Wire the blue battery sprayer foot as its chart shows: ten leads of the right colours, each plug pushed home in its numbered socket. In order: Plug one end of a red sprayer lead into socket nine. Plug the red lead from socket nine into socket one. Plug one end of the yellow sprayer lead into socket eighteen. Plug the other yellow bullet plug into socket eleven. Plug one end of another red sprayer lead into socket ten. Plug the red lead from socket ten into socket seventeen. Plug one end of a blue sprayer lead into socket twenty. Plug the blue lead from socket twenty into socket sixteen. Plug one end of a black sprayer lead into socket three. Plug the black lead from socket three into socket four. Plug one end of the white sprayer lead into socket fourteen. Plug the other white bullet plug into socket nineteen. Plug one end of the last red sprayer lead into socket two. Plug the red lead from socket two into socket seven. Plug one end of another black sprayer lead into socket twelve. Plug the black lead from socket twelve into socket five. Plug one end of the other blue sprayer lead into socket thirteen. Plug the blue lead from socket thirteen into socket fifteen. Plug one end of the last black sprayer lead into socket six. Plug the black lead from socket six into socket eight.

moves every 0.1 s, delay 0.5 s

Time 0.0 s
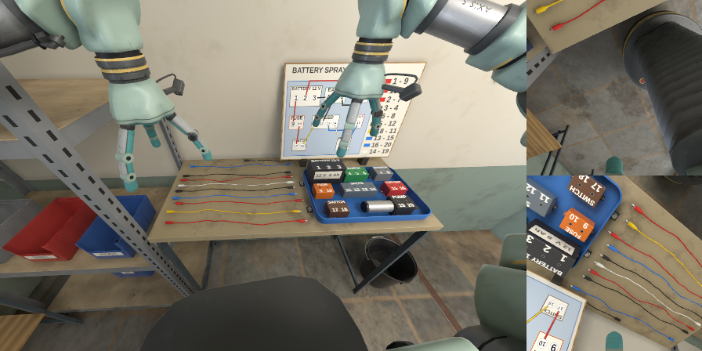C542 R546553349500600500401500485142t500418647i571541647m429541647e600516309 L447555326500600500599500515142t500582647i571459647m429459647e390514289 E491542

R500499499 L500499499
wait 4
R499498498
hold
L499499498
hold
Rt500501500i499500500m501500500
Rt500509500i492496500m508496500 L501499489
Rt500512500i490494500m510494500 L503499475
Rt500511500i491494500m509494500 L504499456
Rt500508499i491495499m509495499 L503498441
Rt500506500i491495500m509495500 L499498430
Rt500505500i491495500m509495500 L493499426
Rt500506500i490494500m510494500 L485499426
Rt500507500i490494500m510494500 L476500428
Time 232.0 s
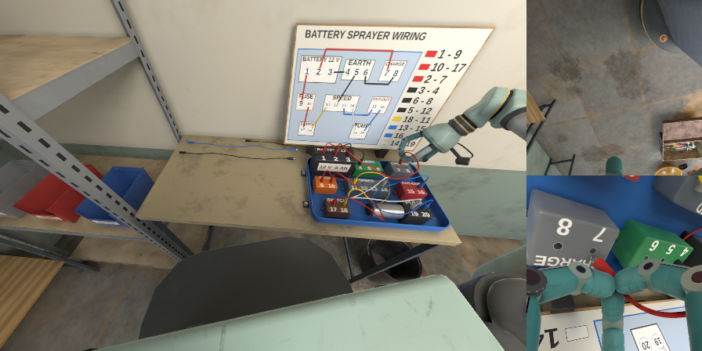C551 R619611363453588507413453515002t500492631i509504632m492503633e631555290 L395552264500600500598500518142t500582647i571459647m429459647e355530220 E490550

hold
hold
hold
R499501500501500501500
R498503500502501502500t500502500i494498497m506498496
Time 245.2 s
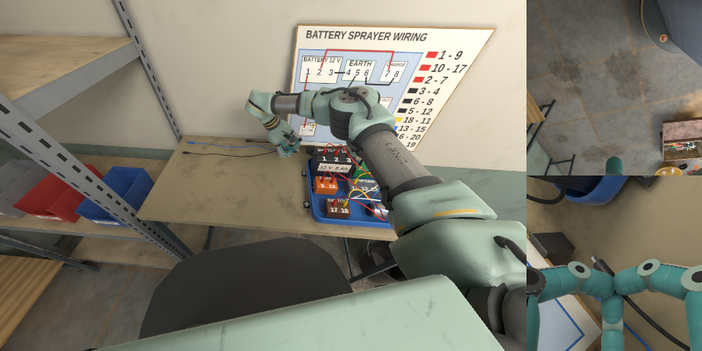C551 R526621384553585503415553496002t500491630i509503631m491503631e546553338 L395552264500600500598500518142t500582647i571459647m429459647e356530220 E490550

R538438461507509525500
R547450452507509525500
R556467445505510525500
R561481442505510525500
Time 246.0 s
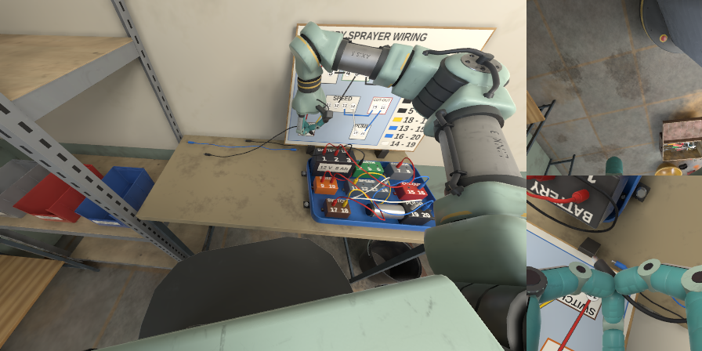C551 R537588372516598510402514515002t500492631i509504632m491504632e583536330 L395552264500600500598500518142t500582647i571459647m429459647e355531220 E490550

R571527465501509526500
R565538476501509525500
R548549486500507521500
R529554494500506515500
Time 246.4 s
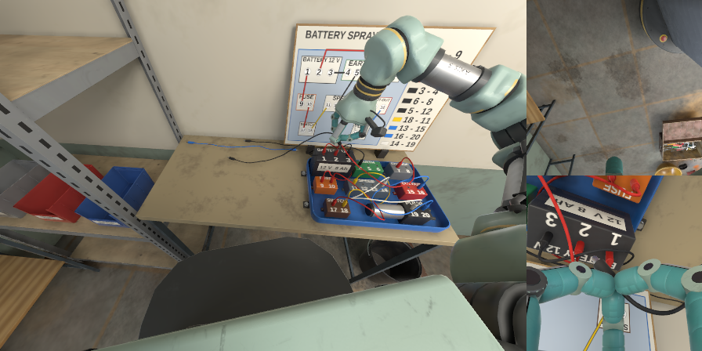C551 R556585355490598515404486525002t500492631i509504632m491504632e614544312 L395552264500600500598500518142t500582647i571459647m429459647e355531220 E490550

R512551497500503509500
R504543499
R501527499
hold
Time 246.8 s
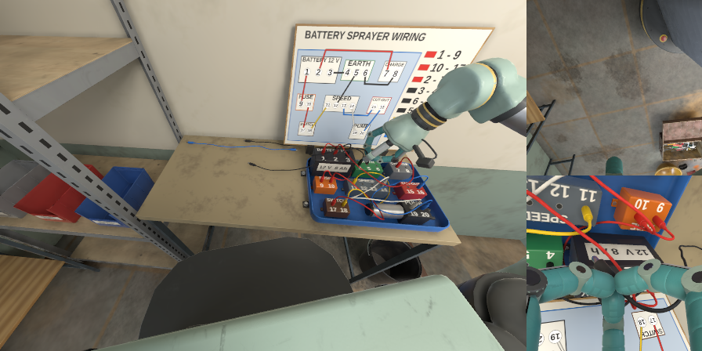C551 R576594345465592518414461534002t500492630i509504632m491504632e635552281 L395552265500600500598500518142t500582647i571459647m429459647e355531221 E490550

hold
R500500499
hold
hold
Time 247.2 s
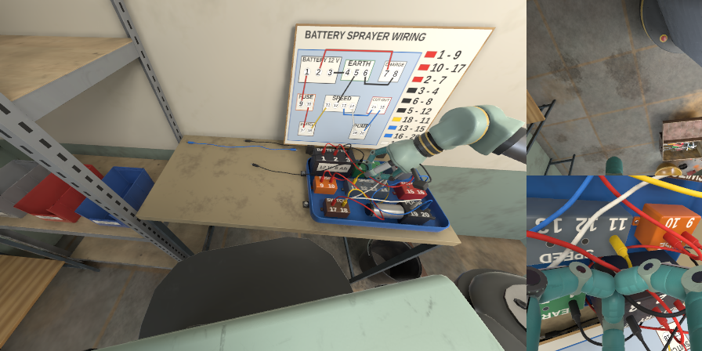C551 R581609344456588519421452537002t500492631i509504632m492504632e639553270 L395552265500600500598500518142t500582647i571459647m429459647e355530221 E490550

hold
hold
R498499499
hold
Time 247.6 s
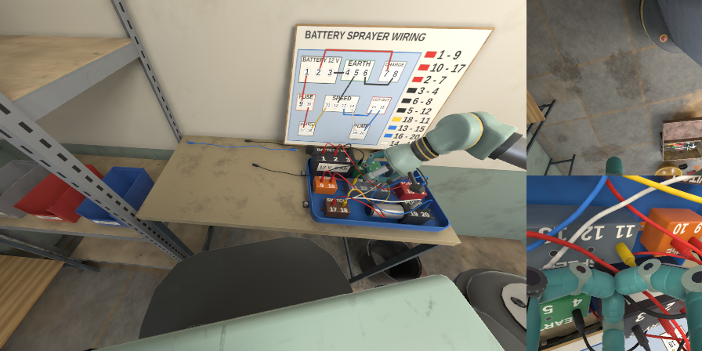C551 R581612344456588519421452537002t500492631i509504632m491504632e639553270 L395552265500600500598500518142t500582647i571459647m429459647e355530221 E490550

hold
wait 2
R500502499500500501500t500502499i493497496m507497496
R500504500500500502500i492497495m508497495
R501506500t500503499
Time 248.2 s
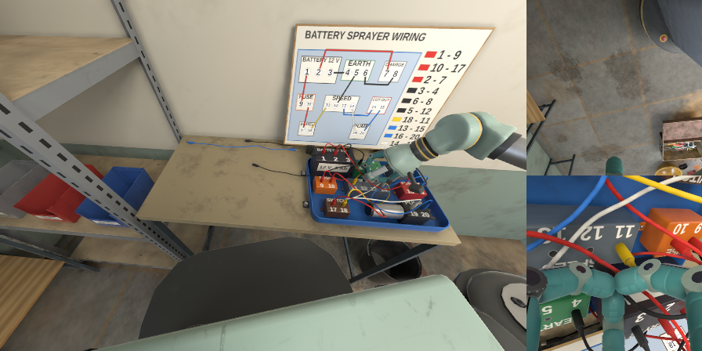C551 R581612344456588519421452537002t500492631i509504632m491504632e639553270 L395552265500600500598500518142t500582647i571459647m429459647e355531221 E490550

R501505499i492497495m508497495
R500505499
R500505499
R500504499m508496494
R501504498
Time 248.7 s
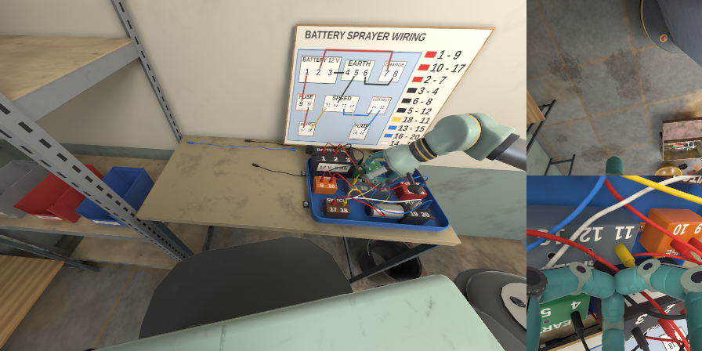C551 R581613344455587519421451537002t500492631i509504632m491504632e639554270 L395552265500600500598500518142t500582647i571459647m429459647e355531221 E490550

R502503498
R503502497
R505502497
R506502497499500500500
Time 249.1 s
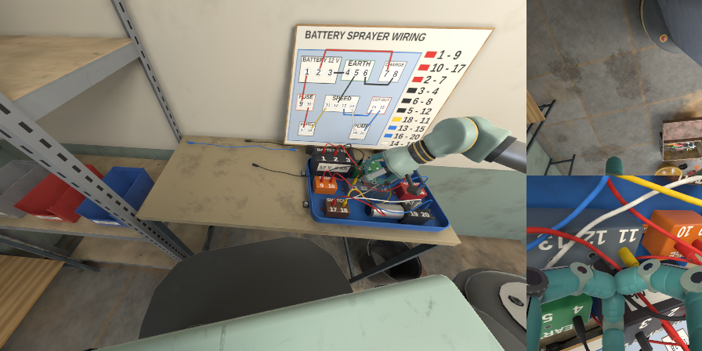C551 R581614344455587519421451537001t500493630i508504632m491504633e639554270 L395552265500600500598500518142t500582647i571459647m429459647e355531221 E490550

R506503497
R506503497
R504503497498500496500i492496494m509496494
R503503498496500491500
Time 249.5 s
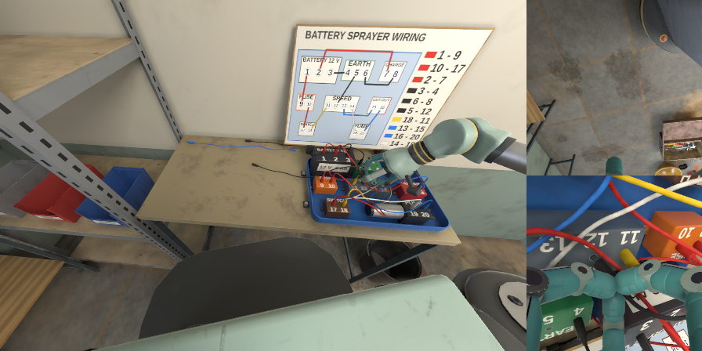C551 R581615344455587519421451537001t500493630i508504632m491504633e639554270 L395552265500600500598500518142t500582647i571459647m429459647e355531221 E490550

R501503499493500485500
R500502500492499481500
R499502500491500478500
R499502500490500476500
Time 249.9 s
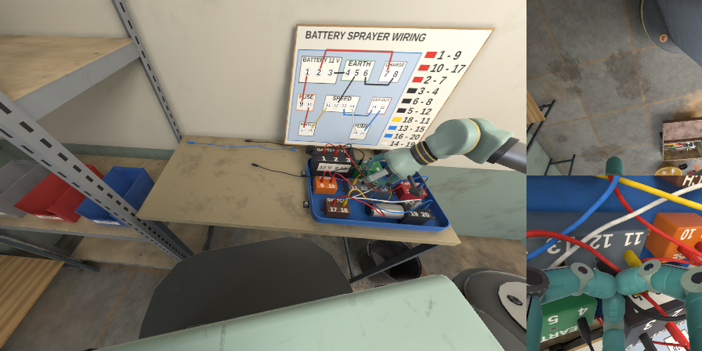C551 R583615344454587519421451537001t500493631i508504632m491504632e639553270 L395552265500600500598500518142t500582647i571459647m429459647e355531221 E490550

R499502499490500474500
R499502499490500474500
R500502499492501480500i491496495
Rt500503498
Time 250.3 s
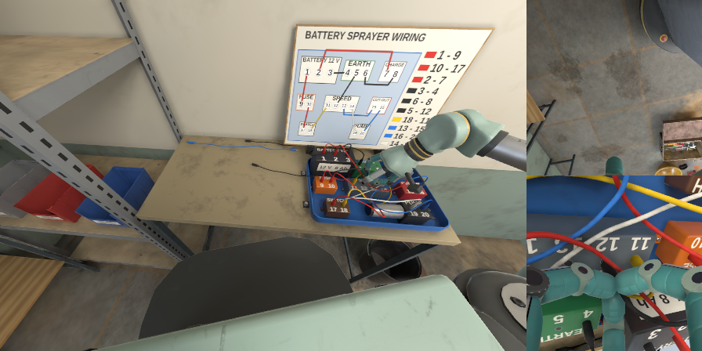C551 R583615344468594513415465540001t500493631i509504632m491504632e638555274 L395552265500600500598500518142t500582647i571459647m429459647e355531221 E490550

Rm509496495
hold
hold
hold
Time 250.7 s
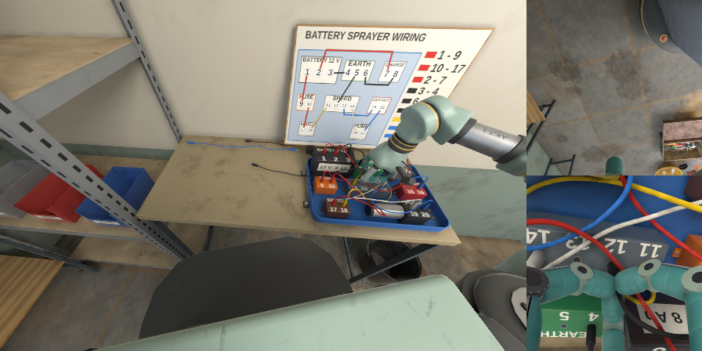C551 R583615343493600503409492541002t500493631i509504632m491504632e633557286 L395552265500600500598500518142t500582647i571459647m429459647e355530221 E490550

R502503498t500506495i487494491m513494490
R502504498t500510492i482491486m518491485
R502505498
R503507498
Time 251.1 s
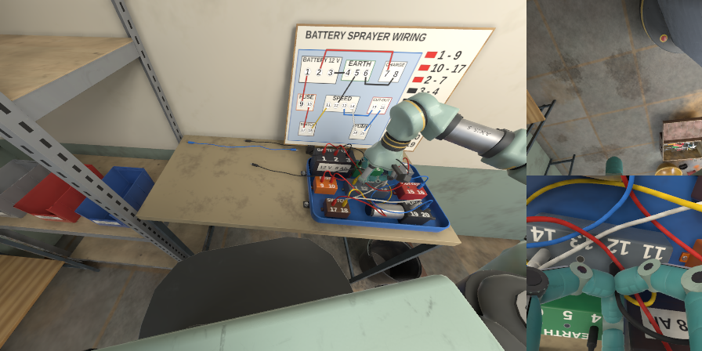C551 R583615343500600500409500542002t500493631i509504632m491504632e631557291 L395552265500600500598500518142t500582647i571459647m429459647e355531221 E490550

R503509498
R504511498
R504511498
R504510499
R503509499
hold
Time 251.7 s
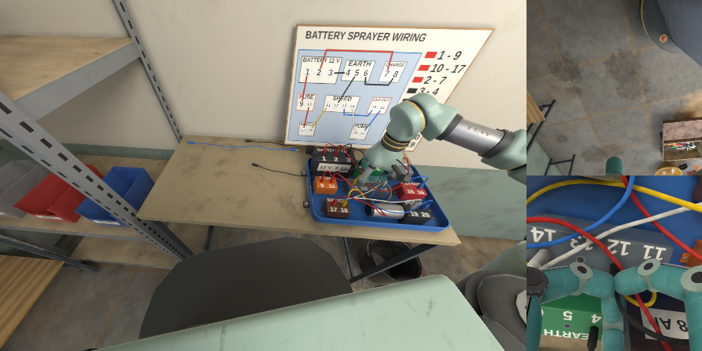C551 R583615343500600501409500542002t500493631i509504632m491504632e631558291 L395552265500600500598500518142t500582647i571459647m429459647e355531221 E490550

hold
hold
R502504499t500509493i484492488m516492487
R500499500t500501497i493497494m507497494
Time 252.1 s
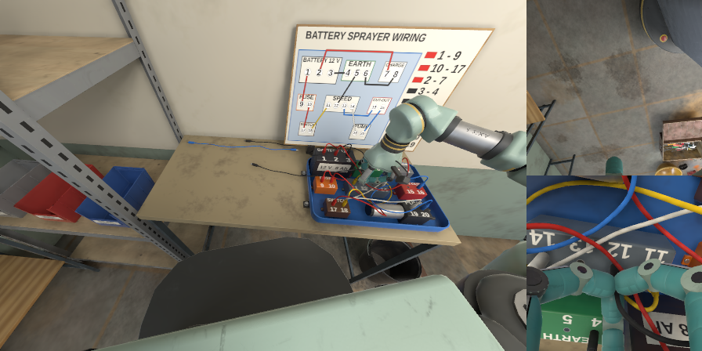C551 R584616343500600501409500542002t500493631i509504632m491504632e631558291 L395553265500600500598500518142t500582647i571459647m429459647e355531221 E490550

R500498500t500492501i504503499m497503499
R500497500t500488503i508506501m492506501
R500495499t500488503i509507502m491507502
R500492498t500494501i508506503m491506502
R504481496i506504502m494504501
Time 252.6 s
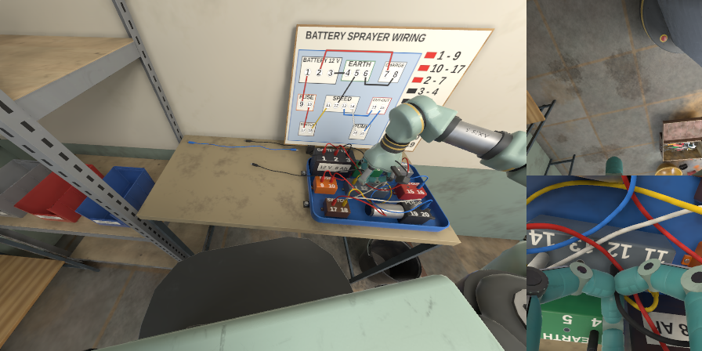C551 R584616344500600501409500542002t500493631i509504632m491504632e631558291 L395553265500600500598500518142t500582647i571459647m429459647e355530221 E490550

R509468495i503502501
R515452493i499500500m501500500
R516443492500497501500i498499500m502499500
R504442496501485503500m503498500
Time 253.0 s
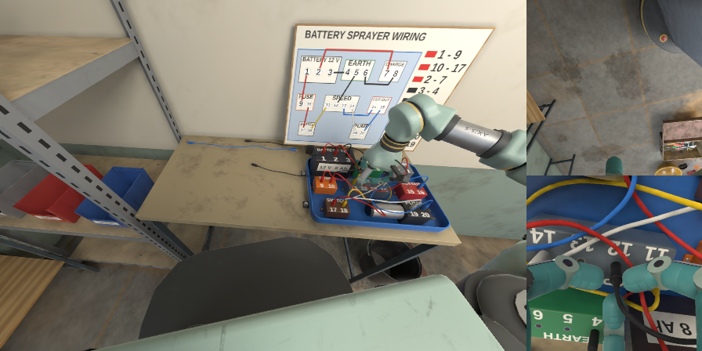C551 R583616343500600500409500542017t500482633i514508631m486508632e630558291 L395552265500600500598500518142t500582647i571459647m429459647e355530220 E490550

R485446503503469505500e494481510
R466455511505457506500
R454463516506450506500
R447471519507448506500
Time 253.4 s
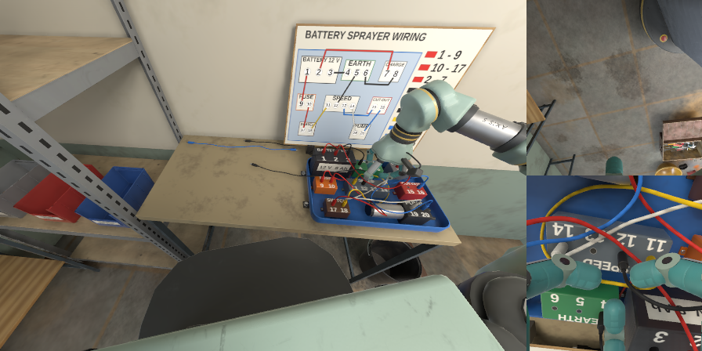C551 R586606342500600500409500542026t500480633i518511633m481511633e631555289 L395552264500600500598500518142t500582647i571459647m429459647e355530220 E490550

R445476519509447506500
R443481520510448506500
R442486520511448505500
R441491520512448505500
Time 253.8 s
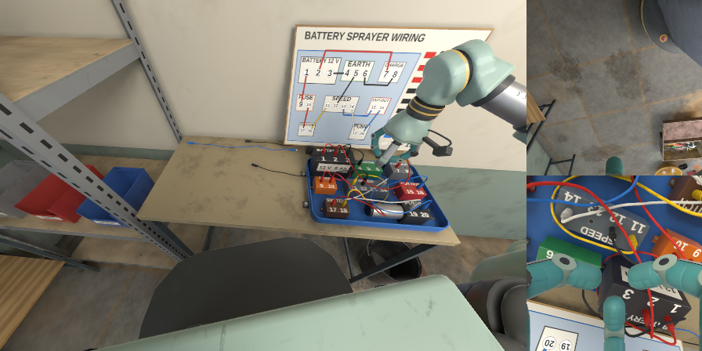C551 R581590343495600503401494513023t500480633i517510633m484510633e630550290 L395553265500600500598500518142t500582647i571459647m429459647e355531221 E490550

R440495521514448504500
R440500521515449504500
R441505521516450504500
R444514519517450503500
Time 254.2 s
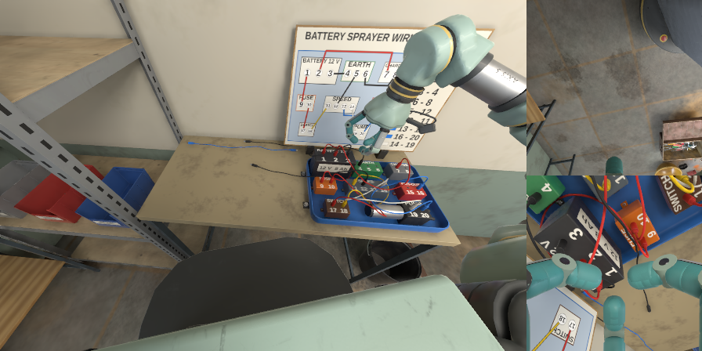C551 R564583350486599506411490456023t500480633i517510633m484509633e624547301 L395553264500600500598500518142t500582647i571459647m429459647e355531220 E490550

R447523518518450503500e473513523
R450532517520450502500e477518519
R453537516521451502500
R455540516522451502500
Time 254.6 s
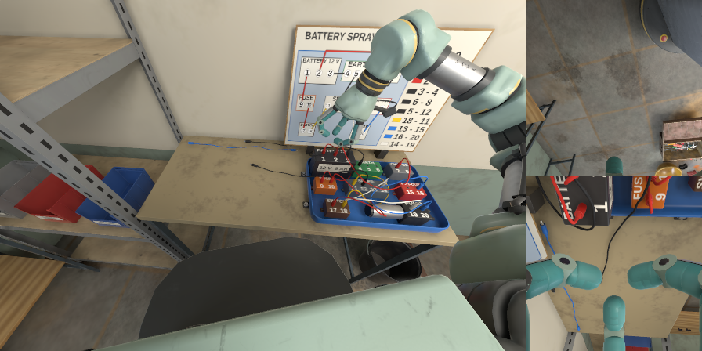C551 R545582357477597510448497414023t500480633i517510633m484509633e615546311 L395553264500600500598500518142t500582647i571459647m429459647e355531220 E490550

R456541516523452501500
R456542516525452501500
R456542515526453500500
R457543515527454499500
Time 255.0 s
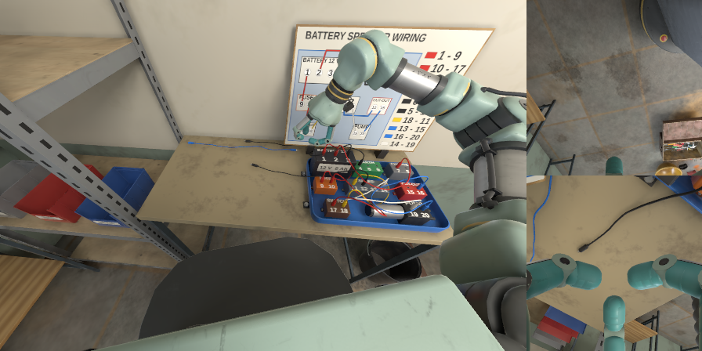C551 R528589363468594513500514401023t500480633i517510633m484509633e606549319 L395553264500600500598500518142t500582647i571459647m429459647e355531220 E490550

R459542514526457499500
R465539512520467499500
R473533509513479500500
R484522505507490500500
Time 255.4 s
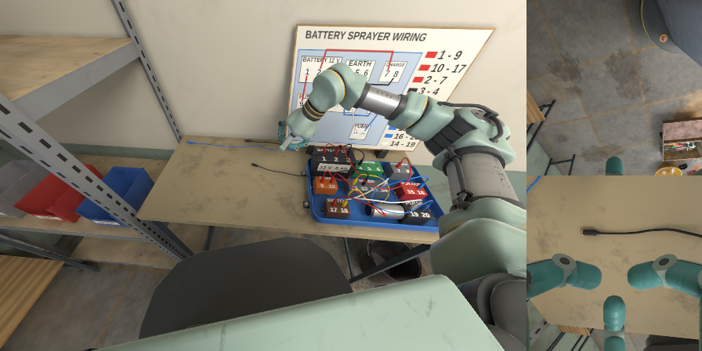C551 R515600368461591516543534416023t500480633i517510633m484509633e599557324 L395552264500600500598500518142t500582647i571459647m429459647e355531220 E490550

hold
hold
hold
hold
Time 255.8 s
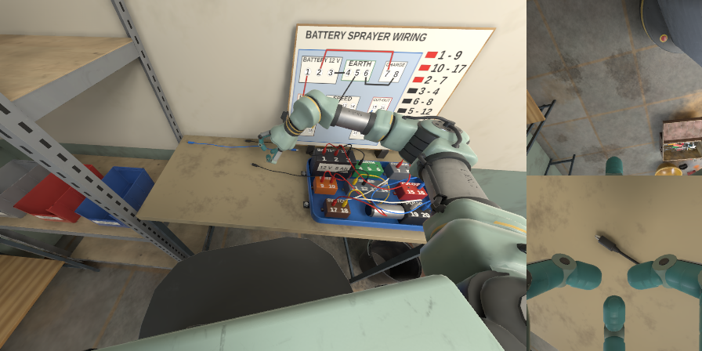C551 R500615373452586519576551461023t500480633i517510633m484509633e591565327 L395553264500600500598500518142t500582647i571459647m429459647e355531220 E490550

hold
hold
R502498500
hold
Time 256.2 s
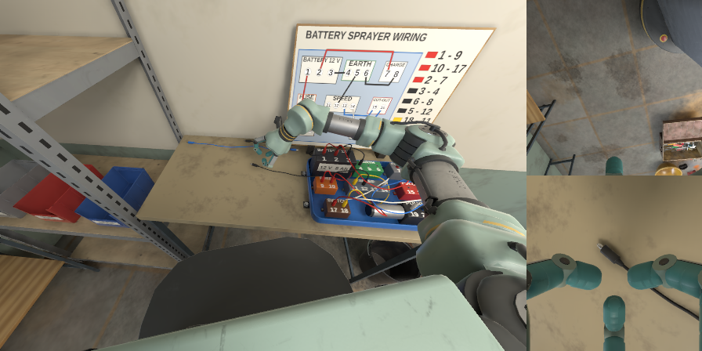C551 R497619374451585520578553467023t500480633i517510633m484509633e588569328 L395553264500600500598500518142t500582647i571459647m429459647e355531220 E490550

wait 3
R493509499
R485519500
R480526500
R481525501
R488520500
R493516500
R497514499
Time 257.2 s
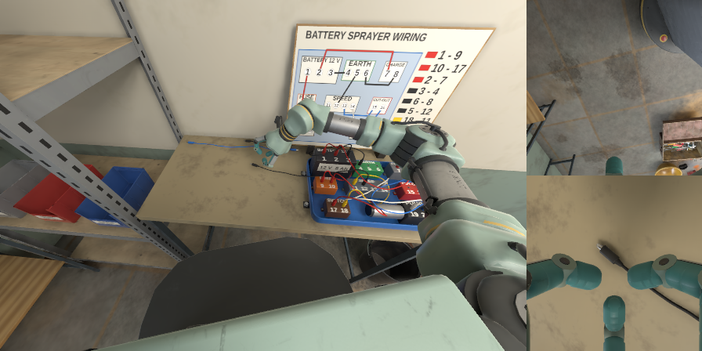C551 R497619374451585520578553467023t500480633i517510633m484509633e588569328 L395553264500600500598500518142t500582647i571459647m429459647e355531220 E490550

R499512499
R500508499
hold
R501501499
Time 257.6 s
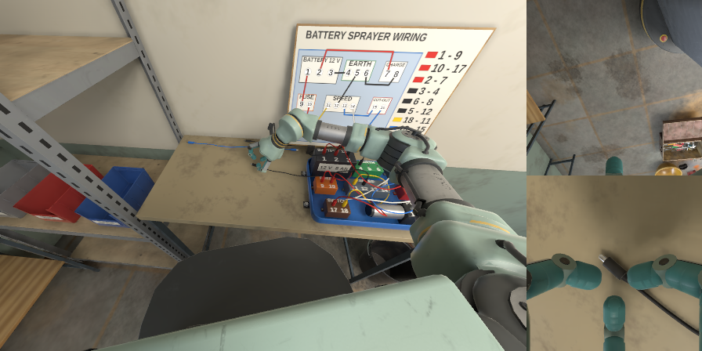C551 R491628375451585520578553467023t500480633i517510633m484509633e582574329 L395553264500600500598500518142t500582647i571459647m429459647e355531220 E490550

Rt500503500i496498500m504498500
Rt500504500
Rt500504500i496498500m504498500
Rt500504500i496498500m504498500
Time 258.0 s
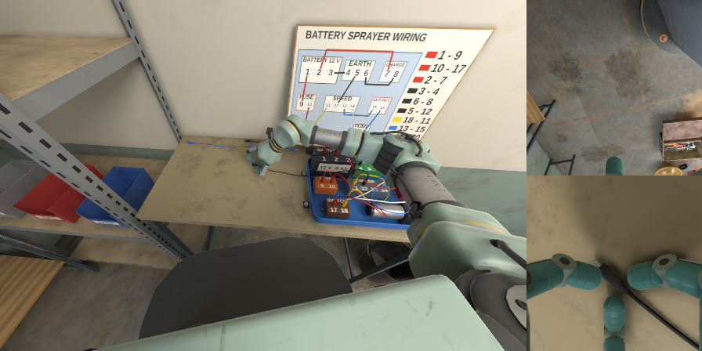C551 R490632375451585520578553467023t500480633i517510633m484509633e581576329 L395553264500600500598500518142t500582647i571459647m429459647e355531220 E490550

Rt500504500i496498500m504498500
Rt500504500i496498500m504498500
Rt500499500i496498500m505498500
Ri498499500m500500499
Rt500501499i497499497m503498497
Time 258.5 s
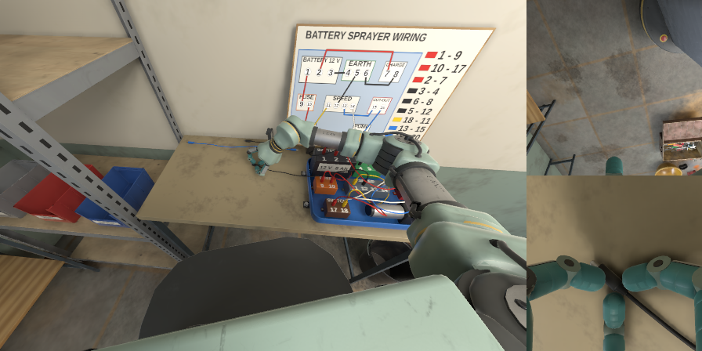C551 R490632375451585520578553467015t500484632i514508633m487507633e581577329 L395553264500600500598500518142t500582647i571459647m429459647e355531220 E490550

Rt500504498i495498496m504498496
Ri497499497
Rt500503499
Rt500501500
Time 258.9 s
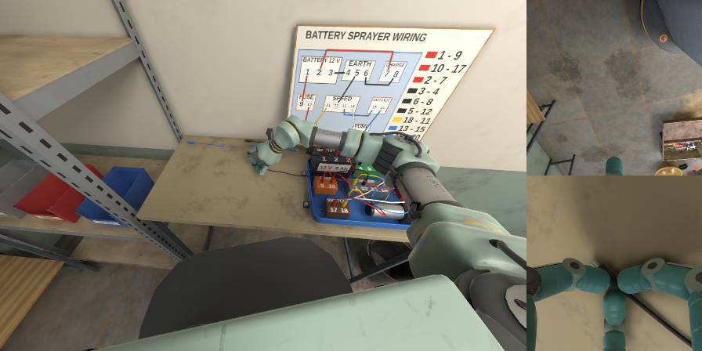C551 R490632375451585520578553467008t500487633i510506633m490506634e581577329 L395553264500600500598500518142t500582647i571459647m429459647e355531220 E490550

Ri496498498
hold
hold
R501494499t500501500i495498496m506498496
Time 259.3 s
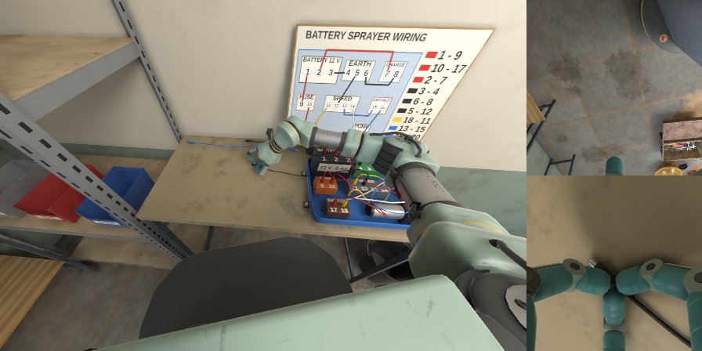C551 R490632375451585520578553467006t500488631i509505632m491505632e581577329 L395553264500600500598500518142t500582647i571459647m429459647e355531220 E490550

R501489499i495498497m505498497
R502481499m505499497
R504476498i496499497
R505472498t500502499i496498497m504498497
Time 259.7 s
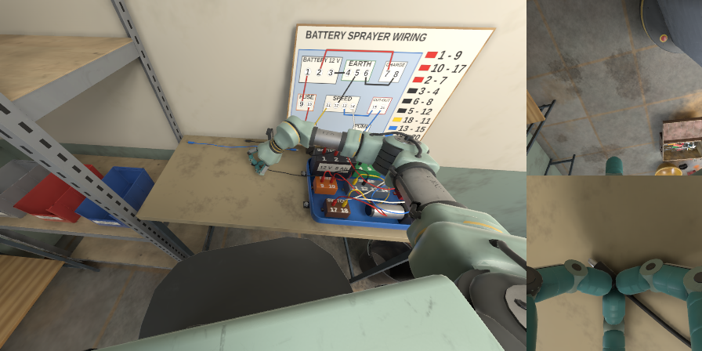C551 R490632375451585520578553467006t500489631i509505632m491505632e581577329 L395553264500600500598500518142t500582647i571459647m429459647e355531220 E490550

R505472497
R504479497
R503487498
Rt500501500
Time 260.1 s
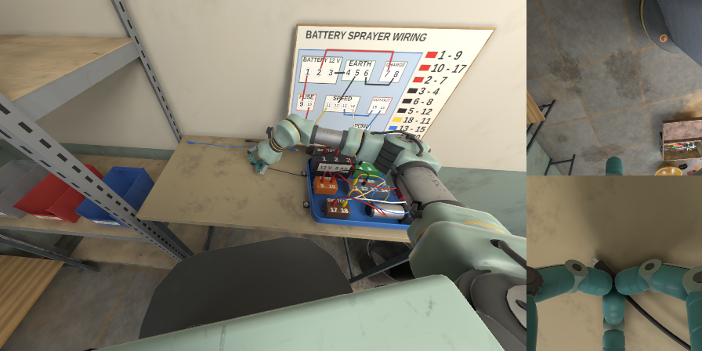C551 R490630375451585520578553467005t500489631i509504632m491505632e581575329 L395553264500600500598500518142t500582647i571459647m429459647e355531220 E490550

hold
hold
R502496499499500501500
R507485499495506502500
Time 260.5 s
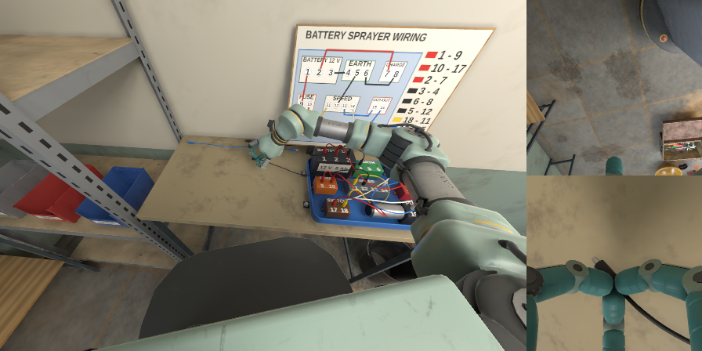C551 R491622374451585521578553467004t500490631i509504632m491505632e583571330 L395553264500600500598500518142t500582647i571459647m429459647e355531220 E490550

R515472498490513503500
R530459497484522505500
R544451495479528506500
R556447494475533506500
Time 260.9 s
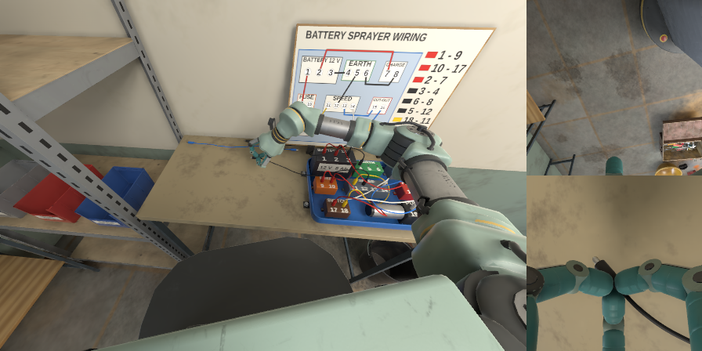C551 R492621374451585520578553467004t500490631i509504632m491504632e583570330 L395553264500600500598500518142t500582647i571459647m429459647e355531220 E490550

R563445493472536506500
R566444493471537506500t500502499i495498497m505498497
R567444493471538505500i494498497m506497497
R569445493471538504500t500503499i494497496m507497496
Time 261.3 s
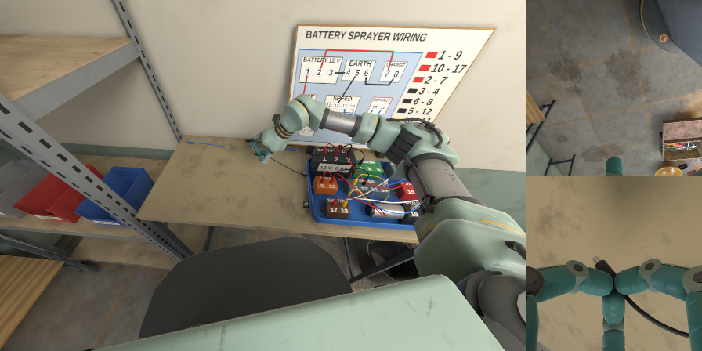C551 R495615374451585518573552455004t500490631i509504632m491504632e586567329 L395553264500600500598500518142t500582647i571459647m429459647e355531220 E490550

R571449492471538503500
R575461492471539503500i493497495
R580474491471539502500
R584487491470539501500
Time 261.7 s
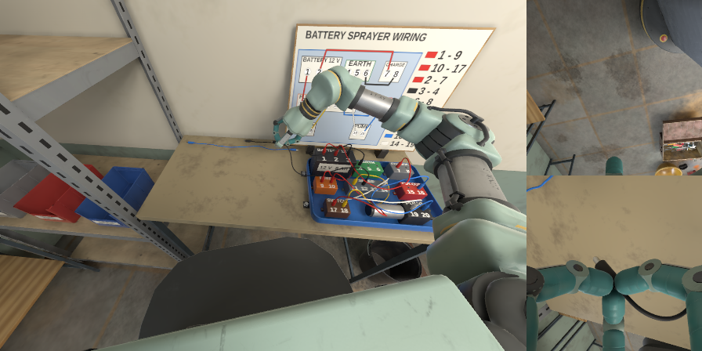C551 R510601372451586514550540423004t500490631i509504632m491504632e598559324 L395552264500600500598500518142t500582647i571459647m429459647e355531220 E490550

R586494491470538500500
R587498491471538500500
R586500491471538499500
R585505490471538497500
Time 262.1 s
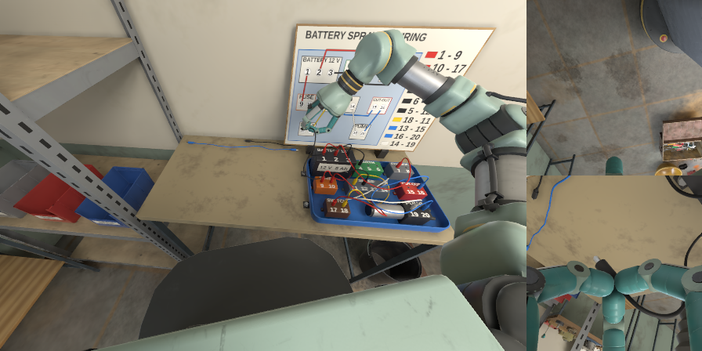C551 R535583370451587506506510401003t500491631i509504633m492504632e609551316 L395553264500600500598500518142t500582647i571459647m429459647e355531220 E490550

R581512490471538496500
R566533492471538495500
R547552495473537495500
R526566497477531495500
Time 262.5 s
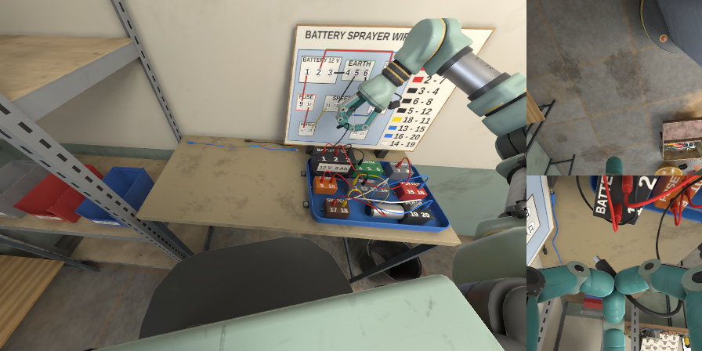C551 R558580368451587499469482407003t500491631i509504633m491504633e618548307 L395552264500600500598500518142t500582647i571459647m429459647e355531220 E490550

R512567498483523496500
R504557498490514497500
R500545498
R499527498
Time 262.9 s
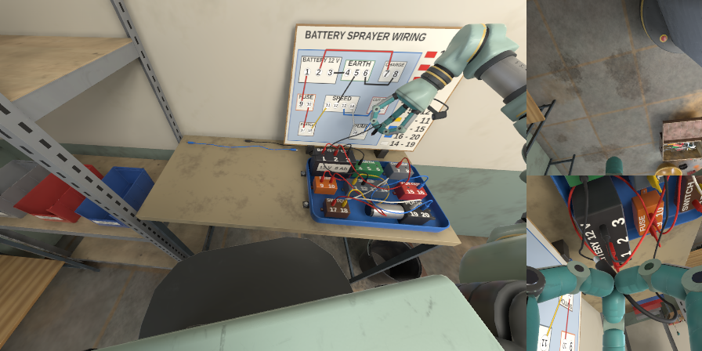C551 R587583365451587491432456442003t500491631i509504633m491504633e623548302 L395552264500600500598500518142t500582647i571459647m429459647e355531220 E490550

hold
R500503499500500500500
R500500499
hold
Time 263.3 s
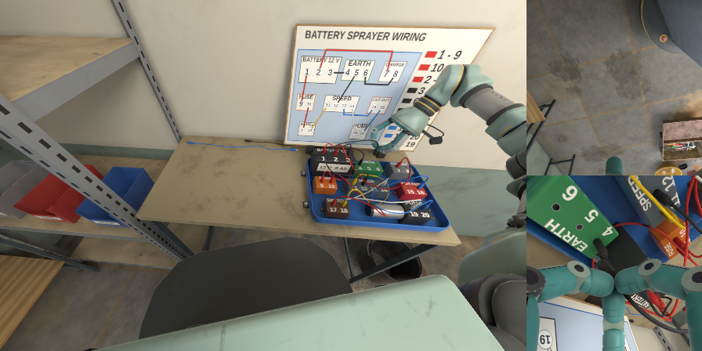C551 R593604364452586486417450475003t500491631i509504633m491504633e623555302 L395552264500600500598500518142t500582647i571459647m429459647e355531220 E490550

hold
hold
hold
R498498499
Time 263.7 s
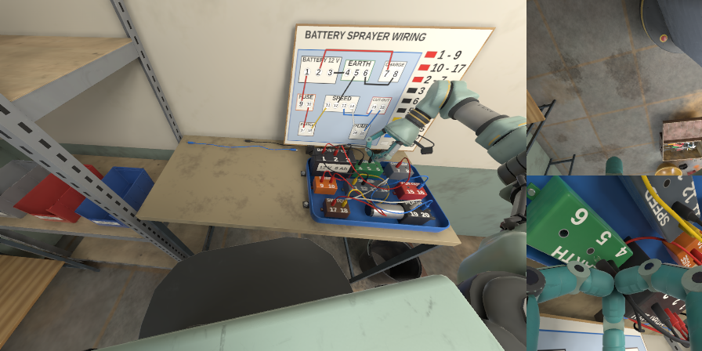C551 R593611364452587486416450478003t500491631i509504633m491504633e623558302 L395552264500600500598500518142t500582647i571459647m429459647e355531220 E490550

hold
hold
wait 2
R499501498501500498500t500503499m508496495
R499503499502500495500t500503498i492496494
